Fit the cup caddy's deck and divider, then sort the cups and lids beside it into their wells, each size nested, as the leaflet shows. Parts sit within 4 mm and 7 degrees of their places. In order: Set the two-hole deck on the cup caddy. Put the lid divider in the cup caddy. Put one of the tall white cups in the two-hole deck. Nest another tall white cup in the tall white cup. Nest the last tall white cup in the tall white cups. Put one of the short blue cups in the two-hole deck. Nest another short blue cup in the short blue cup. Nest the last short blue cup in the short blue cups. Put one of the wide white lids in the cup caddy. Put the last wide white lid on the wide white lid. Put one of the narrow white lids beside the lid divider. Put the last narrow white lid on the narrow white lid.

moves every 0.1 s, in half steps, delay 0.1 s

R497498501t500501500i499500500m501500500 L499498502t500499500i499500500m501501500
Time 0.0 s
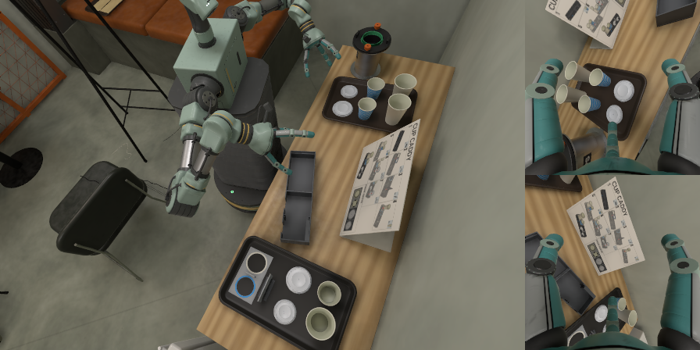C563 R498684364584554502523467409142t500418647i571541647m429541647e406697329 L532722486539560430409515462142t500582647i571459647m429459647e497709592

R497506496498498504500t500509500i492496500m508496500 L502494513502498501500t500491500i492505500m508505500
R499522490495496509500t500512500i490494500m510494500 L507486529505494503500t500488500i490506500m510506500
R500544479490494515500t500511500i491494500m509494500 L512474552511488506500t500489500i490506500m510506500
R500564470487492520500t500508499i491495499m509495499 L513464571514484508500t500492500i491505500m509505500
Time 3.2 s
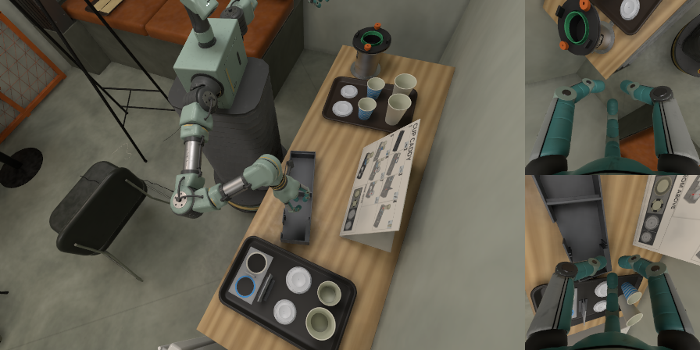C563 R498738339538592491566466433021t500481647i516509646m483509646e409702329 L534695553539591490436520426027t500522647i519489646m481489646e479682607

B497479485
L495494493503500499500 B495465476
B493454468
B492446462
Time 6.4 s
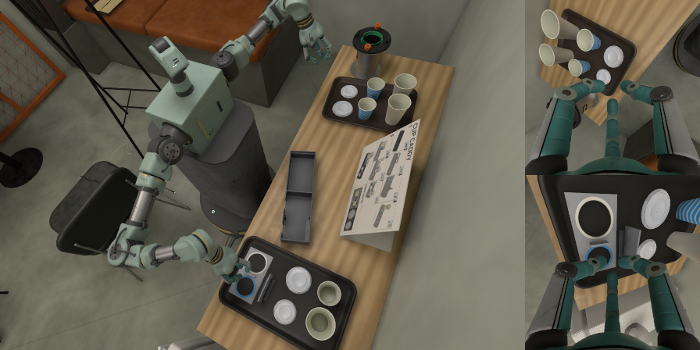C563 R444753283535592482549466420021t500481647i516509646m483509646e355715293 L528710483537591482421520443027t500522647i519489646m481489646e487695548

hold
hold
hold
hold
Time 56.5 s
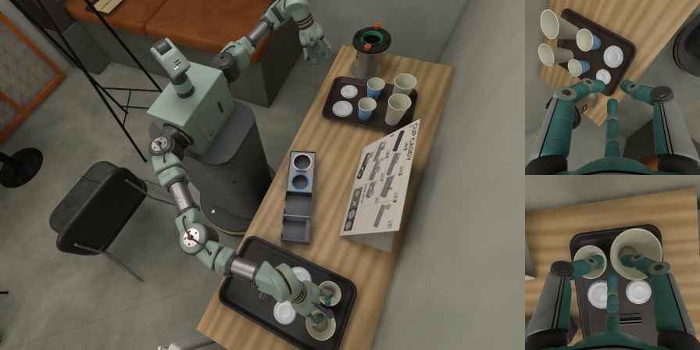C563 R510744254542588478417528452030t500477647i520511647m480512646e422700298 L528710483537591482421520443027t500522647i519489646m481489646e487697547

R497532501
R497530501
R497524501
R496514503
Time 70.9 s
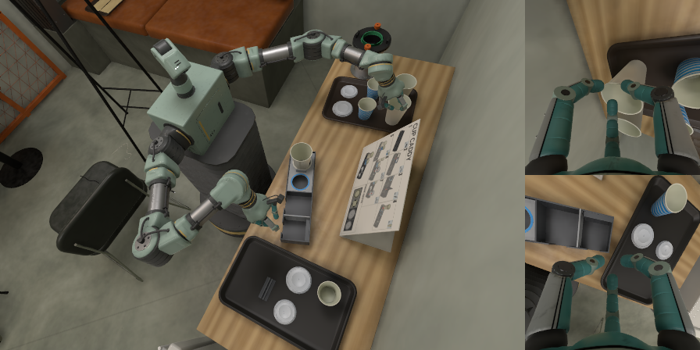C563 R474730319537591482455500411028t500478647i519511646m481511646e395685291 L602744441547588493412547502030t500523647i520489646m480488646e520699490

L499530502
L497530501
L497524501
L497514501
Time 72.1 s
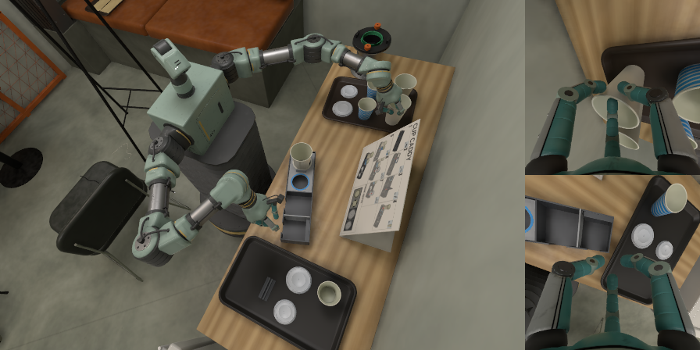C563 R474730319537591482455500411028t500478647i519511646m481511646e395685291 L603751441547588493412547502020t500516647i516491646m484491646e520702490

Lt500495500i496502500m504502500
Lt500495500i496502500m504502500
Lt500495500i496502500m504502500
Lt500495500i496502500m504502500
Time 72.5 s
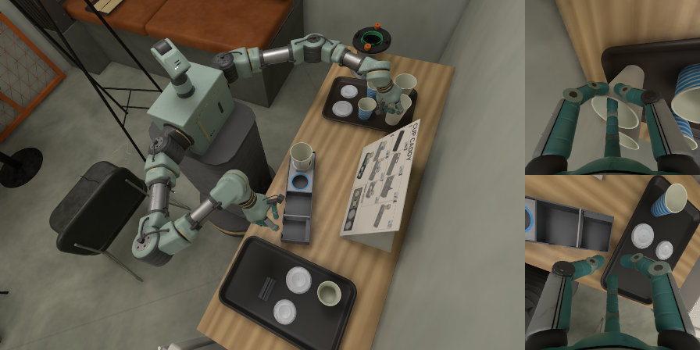C563 R474730319537591482455500411028t500478647i519511646m481511646e395685291 L603751441547588493412547502009t500510647i512493646m488493646e520702490

Lt500495500i496502500m504502500
Lt500496500i496502500m504503500
Li496503500m500501500
Lt500500499i495503500
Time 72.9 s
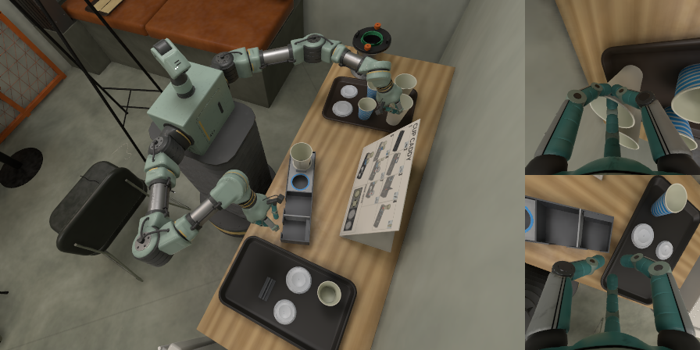C563 R474730319537591482455500411028t500478647i519511646m481511646e395685291 L603751441547588493412547502002t500506648i508495647m491494647e520702490

Lt500496498i497502498m504503498
Lt500491495i491505494m511506494
Lt500486492i486508489m516509490
Lt500485492i484510489m517510489
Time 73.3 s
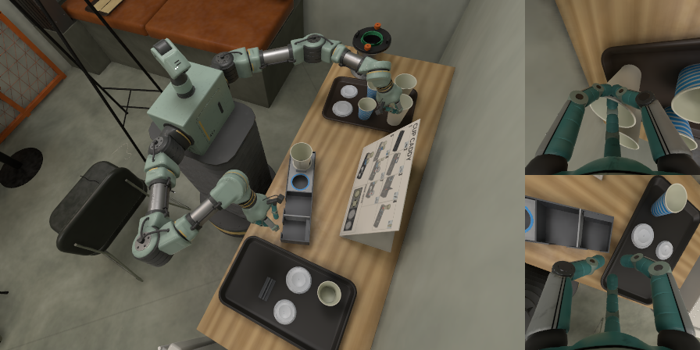C563 R474730319537591482455500411028t500478647i519511646m481511646e395685291 L603751441547588493412547502000t500505647i507495647m492495647e520702490

hold
hold
hold
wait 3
L495480502
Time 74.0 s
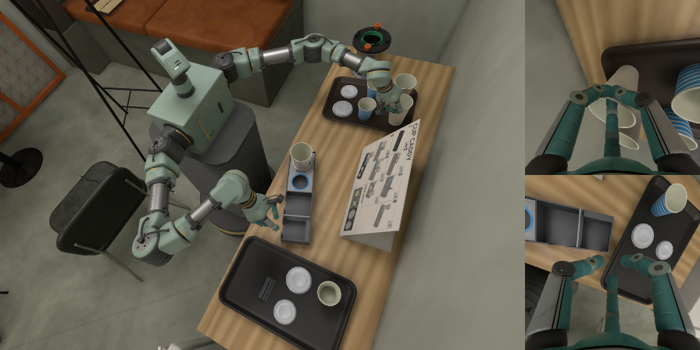C563 R474730319537591482455500411028t500478647i519511646m481511646e395685291 L603751441547588493412547502000t500504646i506495646m493495646e520702490

L495462502
L491444500500502500500
L482438495500506500500
L461434483500512500500
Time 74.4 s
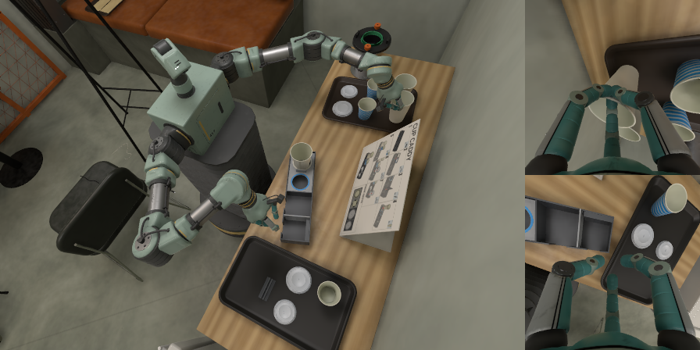C563 R474730319537591482455500411028t500478647i519511646m481511646e395685291 L602745441547588493412547503000t500504646i506495646m493495646e520699490

L437438474500516500500
L411446462500518500500
L394454456500516500500
L387462452499514502500
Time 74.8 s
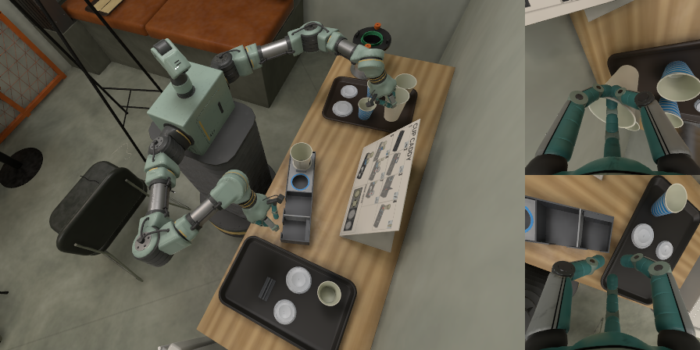C563 R474730319537591482455500411028t500478647i519511646m481511646e395685291 L590734436546588488413547511000t500504646i506495646m493495646e518693496

R497498501 L386466451501512503500
L386468451501512503500
L384468450502514501500e498484499
L384468450499514502500
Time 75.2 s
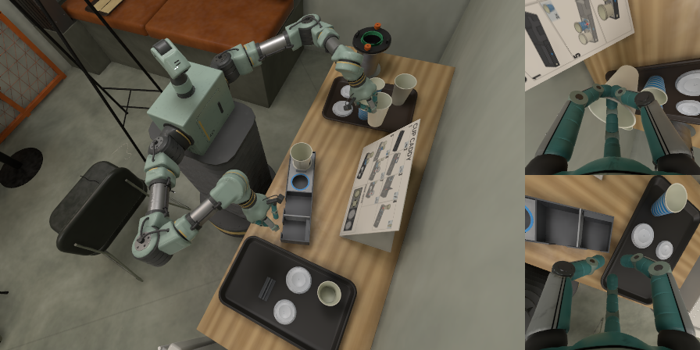C563 R474730319536591482455500411028t500478647i519511646m481511646e395685291 L570729427545588485414547518000t500504646i506495646m493495646e517689500

L385466448499514502500
L387468449499512502500
L385468448500512500500
L386468451500512500500
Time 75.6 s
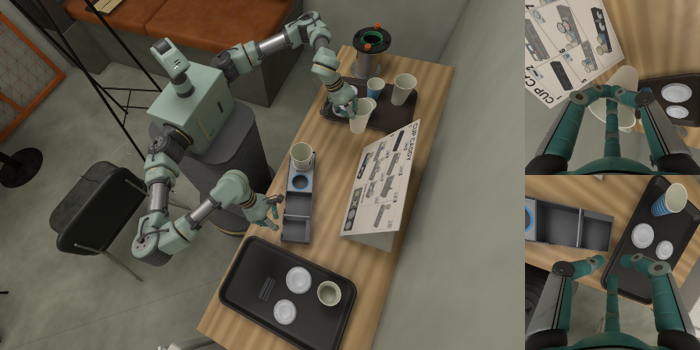C563 R474730319537591482455500411028t500478647i519511646m481511646e395685291 L549723417543588481415547525000t500504646i506495646m493495646e516685498

L386466451500514500500
L386466451501514503500
L386468451501512503500
L386468451501512503500e499470431
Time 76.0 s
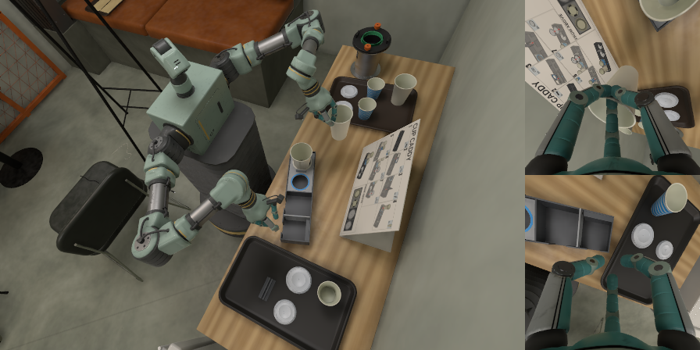C563 R474730319537591482455500411028t500478647i519511646m481511646e395685291 L528717408541588478418547532000t500504646i506495646m493495646e516678491

L386468451500512500500e496470425
L386468451500514500500e493470421
L387470452500514500500
L398476457499516502500
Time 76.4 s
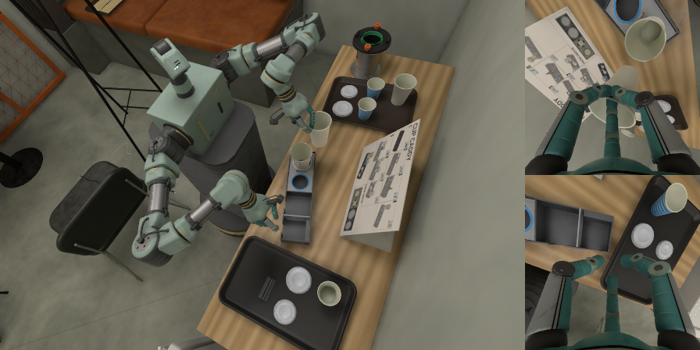C563 R474730319537591482455500411028t500478647i519511646m481511646e395685291 L507712399540588475421547539000t500504646i506495646m493495646e515671477

L412486465499516502500
L442504477499512502500
L469518490
L489518499500504500500
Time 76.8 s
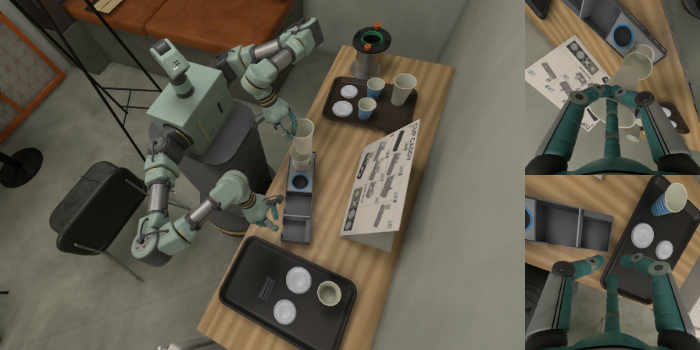C563 R474730319537591482455500411028t500478647i519511646m481511646e395685291 L492711392537588471424546545000t500504646i506495646m493495646e513667465

hold
hold
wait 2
L499498502
hold
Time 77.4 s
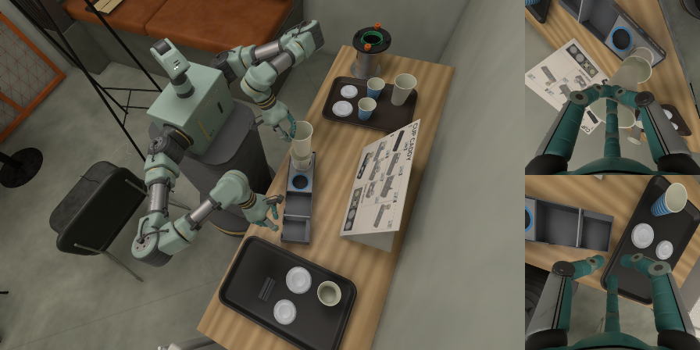C563 R474730319537591482455500411028t500478647i519511646m481511646e395685291 L492713392537588471425546546000t500504646i506495646m493495646e513668464

hold
L498498504
hold
L497502505505500503500
L498512508508498507500
L498536508510498508500
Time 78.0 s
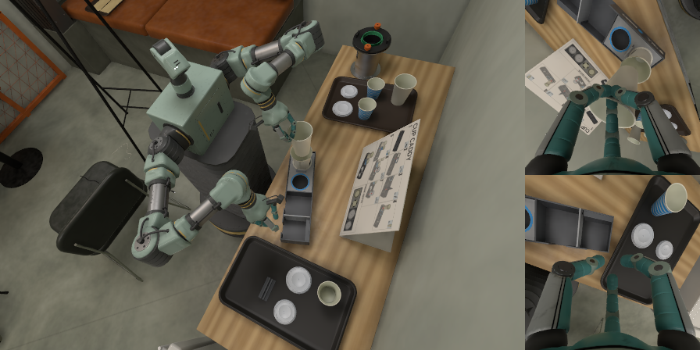C563 R474730319537591482455500411028t500478647i519511646m481511646e395685291 L492714392535590473424544547000t500504646i506495646m493495646e513669463

L499562506509500505500
L498584504e519562486
L498592504502500501500
L498590504
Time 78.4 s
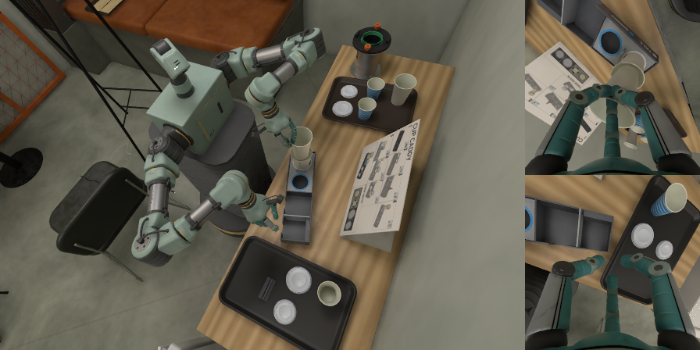C563 R474730319537591482455500411028t500478647i519511646m481511646e395685291 L492725393533591477423540549000t500504646i506495646m493495646e515674461

L498582504
R498496504 L498566504
L498552504
L498538504
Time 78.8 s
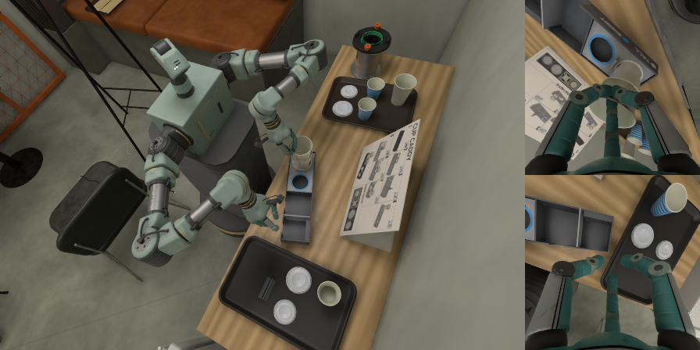C563 R474730319537591482455500411028t500478647i519511646m481511646e395685291 L491741393533591477422540548000t500504646i506495646m493495646e518686460

L498530504
L499518502
Lt500490494i489508492m512508492
Lt500497498i496503498m504503498
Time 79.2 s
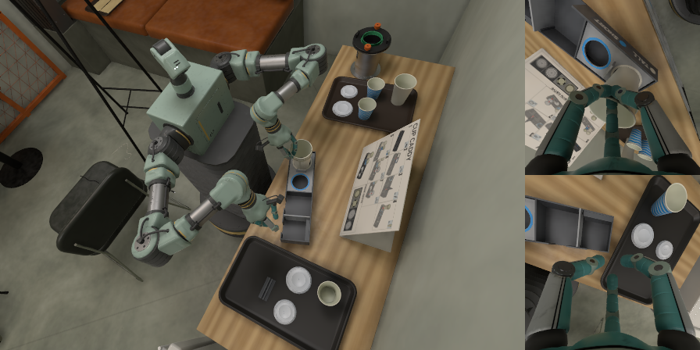C563 R474730319537591482455500411028t500478647i519511646m481511646e395685291 L491745393533592477422540549000t500504646i506495646m493495646e518689459

Lt500501500i501500500m499500500
Lt500502500i502499500m498499500
Lt500503500i503498500m498498500
Lt500504500i503498500m497498500
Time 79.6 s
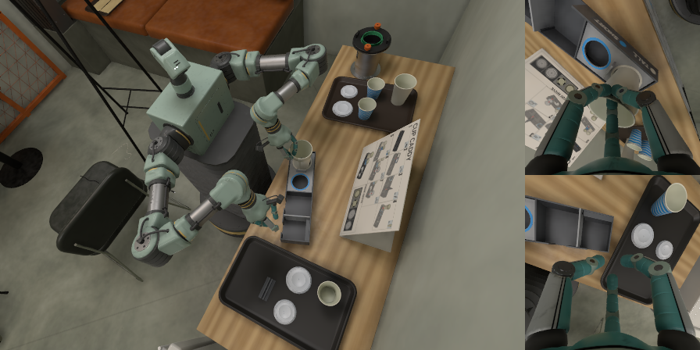C563 R474730319537591482455500411028t500478647i519511646m481511646e395685291 L491745393533591477422540549002t500506647i508494647m490494647e518689459

Lt500514500i509495500m490494500
Lt500515500i508496500m491496500
Lt500511500m494498500
Lt500503500m499500500
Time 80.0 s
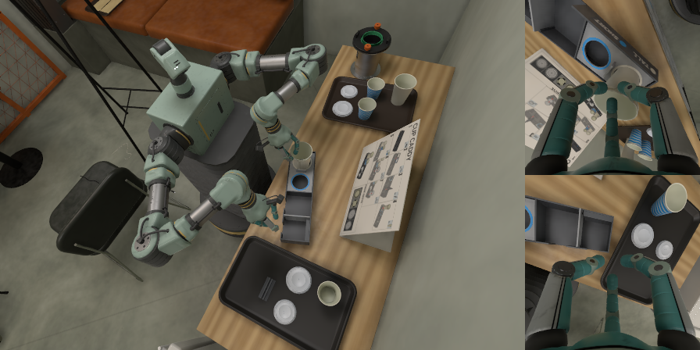C563 R474730319537591482455500411028t500478647i519511646m481511646e395685291 L491745393533591477422540549024t500521647i516490647m482489647e518689459

L498496504
hold
L498494504t500499500
L499494502
L499492502
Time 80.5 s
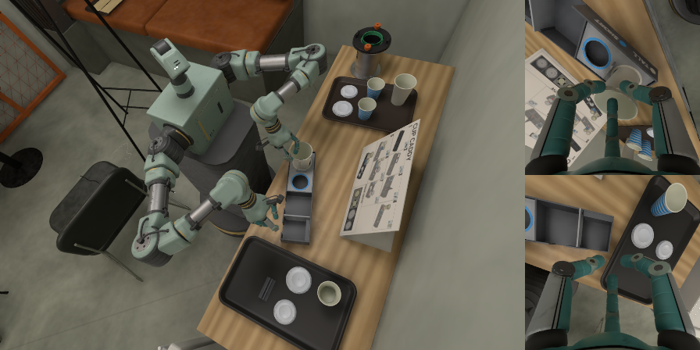C563 R474730319537591482455500411028t500478647i519511646m481511646e395685291 L491745393533591477422540548024t500520647i517490647m483490647e518689459

hold
hold
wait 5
L500500504
hold
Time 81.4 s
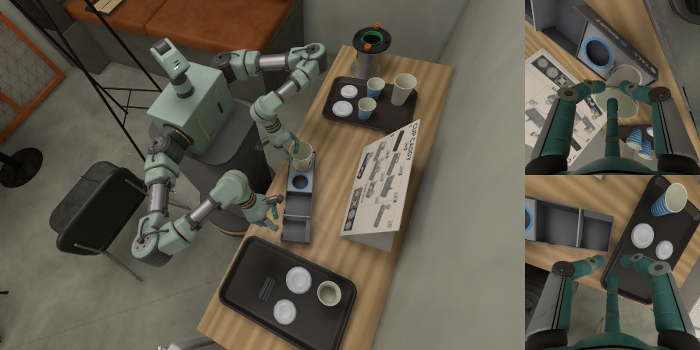C563 R474730319537591482455500411028t500478647i519511646m481511646e395685291 L491744393533591477422540549024t500520647i517490647m483490647e518688459

hold
hold
L498484504
L498470504e500490504
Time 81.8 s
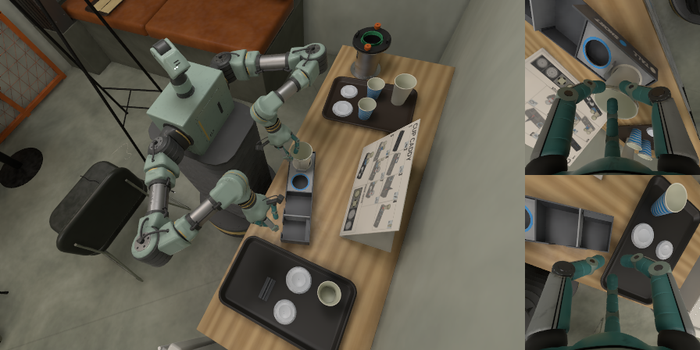C563 R474730319537591482455500411028t500478647i519511646m481511646e395685291 L492745393533592477422540549024t500520647i517490647m483490647e518689459

L501452503e497480505
L501442503
L499432502
L499426502
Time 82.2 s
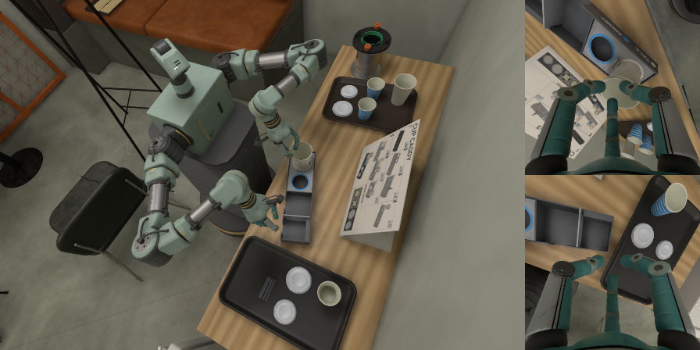C563 R474730319537591482455500411028t500478647i519511646m481511646e395685291 L492736393533591477422540548024t500520647i517490647m483490647e518685460

L498424504
L498428504
L498440504
L499456502
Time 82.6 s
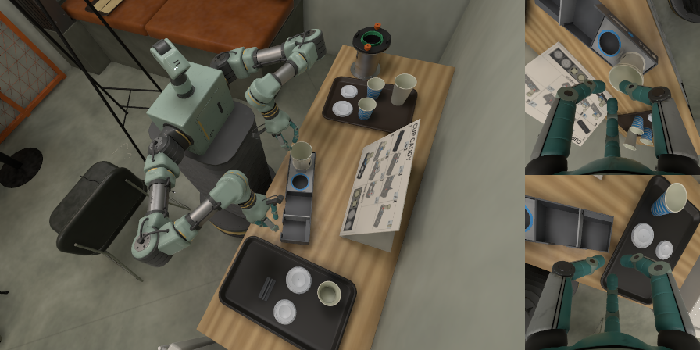C563 R474730319537591482455500411028t500478647i519511646m481511646e395685291 L491722393533591477422540549024t500520647i517490647m483490647e515674462

L499474502
hold
hold
L500498504
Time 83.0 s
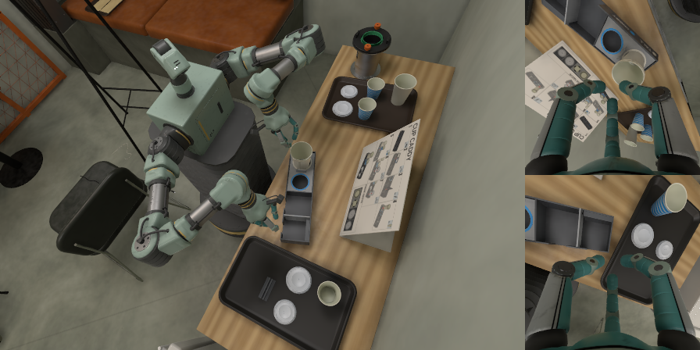C563 R474730319537591482455500411028t500478647i519511646m481511646e395685291 L492719393533592477422540549024t500520647i517490647m483490647e514671462

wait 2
L502498505501502498500
L513500509506506497500
L531502519512510495500e498486524
L547504531517516494500e495472543
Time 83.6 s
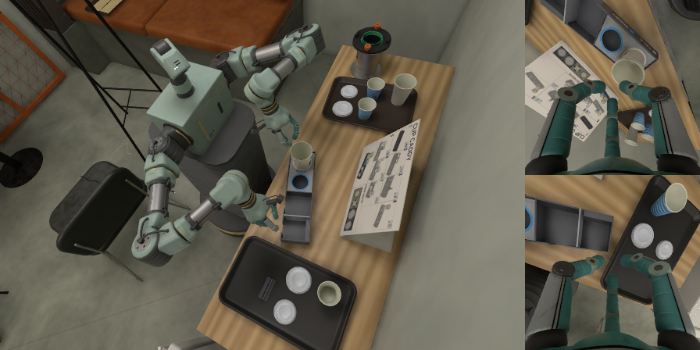C563 R474730319537591482455500411028t500478647i519511646m481511646e395685291 L493719394534592478424540551024t500520647i517490647m483490647e514670464

L564504542522520494500e489458558
L574502552523522495500e483452568
L583500561523524496500e479452575
L585498570519524499500e474452580
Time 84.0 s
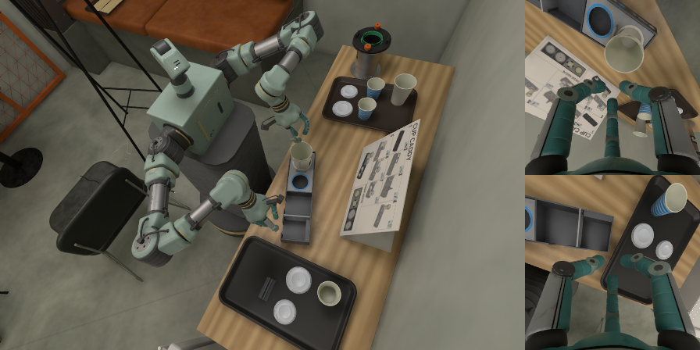C563 R474730319537591482455500411028t500478647i519511646m481511646e395685291 L505721402535593487433535565024t500520647i517490647m483490647e511662476

L586494572515522501500e472456580
L579492573511518501500e470464575
L568490567506516501500e472472567
L555490558504512502500e476480555
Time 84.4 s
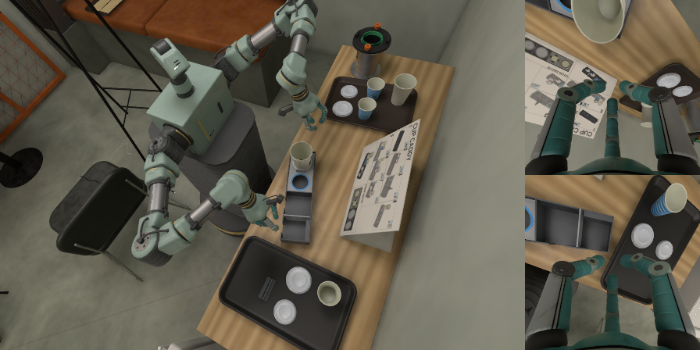C563 R474730319537591482455500411028t500478647i519511646m481511646e395685291 L519720413533594491441528576024t500520647i517490647m483490647e507656488

L540492543501508503500e483486539
L524494527e490494522
L509496512500502500500
hold
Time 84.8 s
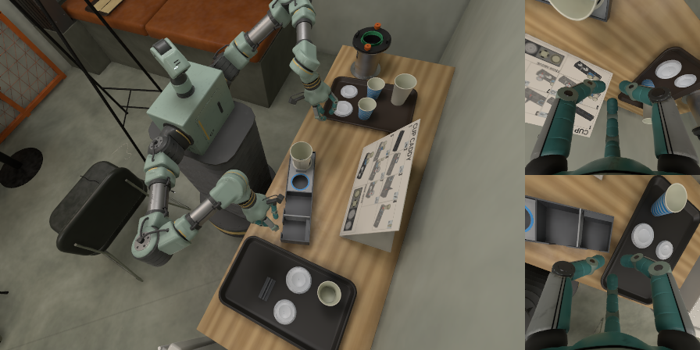C563 R474730319537591482455500411028t500478647i519511646m481511646e395685291 L528719421531595490446526580024t500520647i517490647m483490647e503653497

hold
hold
L498498504t500501500i501500500m499500500
L507500508496492500500t500503500i503499500m497499500
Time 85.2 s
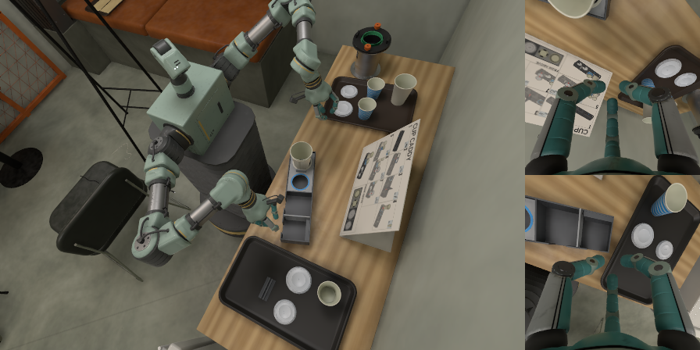C563 R474730319537591482455500411028t500478647i519511646m481511646e395685291 L528719421531594490446526580024t500520647i517490647m483490647e503653497

L517502514492482502500
L524504518489476503500
L528504520489476503500
L528504520489474503500
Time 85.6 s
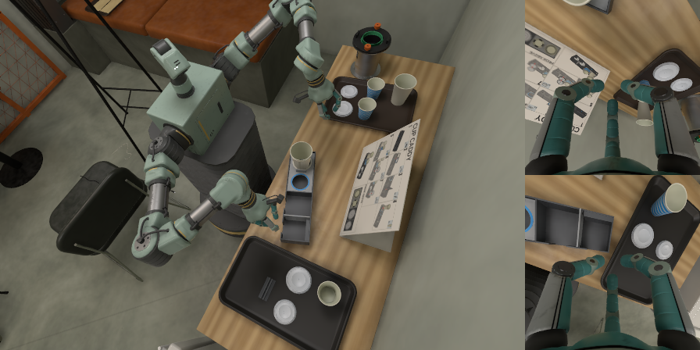C563 R474730319537591482455500411028t500478647i519511646m481511646e395685291 L531720423531594489437529572030t500523647i520489647m480489647e504654499

L530502521489472503500
L535504524486468504500
L540506527485464503500
L545508530484460505500
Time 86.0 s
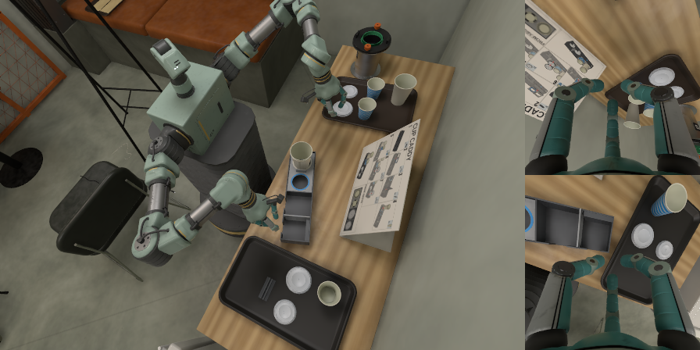C563 R474730319537591482455500411028t500478647i519511646m481511646e395685291 L537721427531594487425532557030t500523647i520489647m480489647e505658503

L545506530484458505500
L547506531481458506500
L545506530482458504500
L545508530482458504500
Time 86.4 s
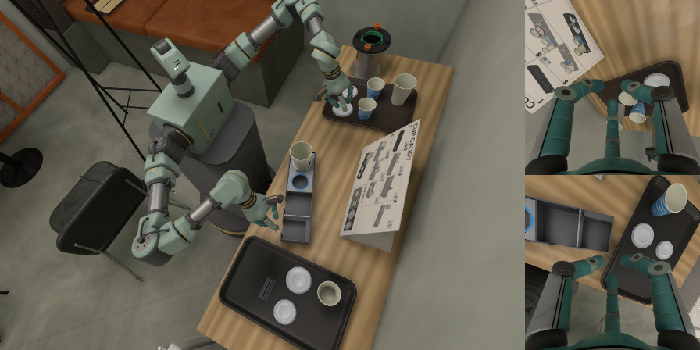C563 R474730319537591482455500411028t500478647i519511646m481511646e395685291 L547723433531594485410534528030t500523647i520489647m480489647e506664508

L544506529484458505500
L545508530483458506500
L545506530482458504500
L545508530482458504500
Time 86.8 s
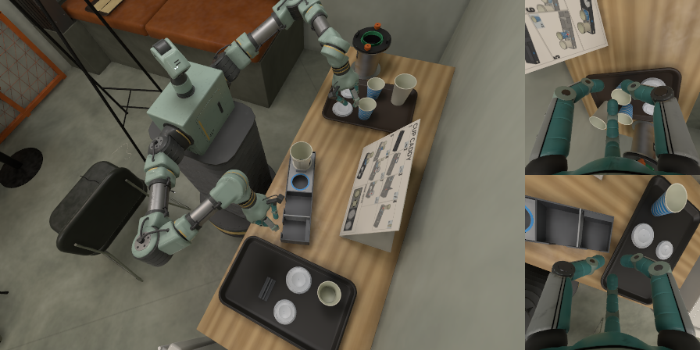C563 R474730319537591482455500411028t500478647i519511646m481511646e395685291 L555724437532593483406533503030t500523647i520489647m480489647e506667511

L543506530482458504500
L544506529482458504500
L545506530482458504500
L545506530484458505500
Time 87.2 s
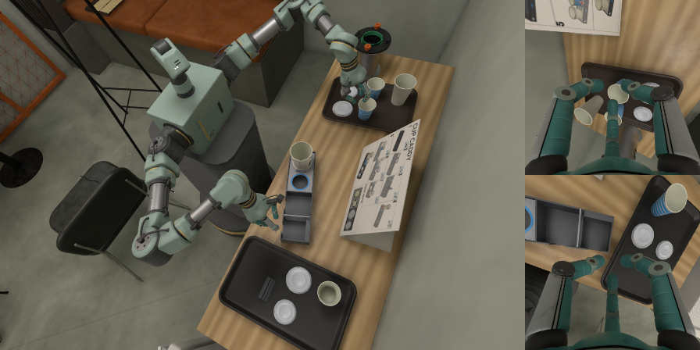C563 R474730319537591482455500411028t500478647i519511646m481511646e395685291 L565726443534592481409528471030t500523647i520489647m480489647e507672514

L545506530484458505500
L544508529484460505500
L544506529482460504500
L544506529482458504500
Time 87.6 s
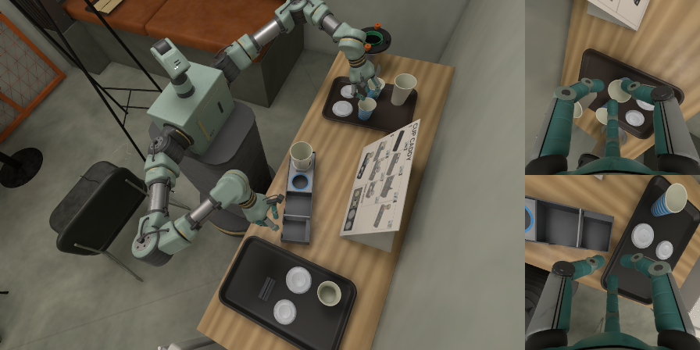C563 R474730319537591482455500411028t500478647i519511646m481511646e395685291 L572728447536592481417522448030t500523647i520489647m480489647e508674514

L545506530482458504500
L544508529482458504500
L544506529482458504500
L545506527482458504500
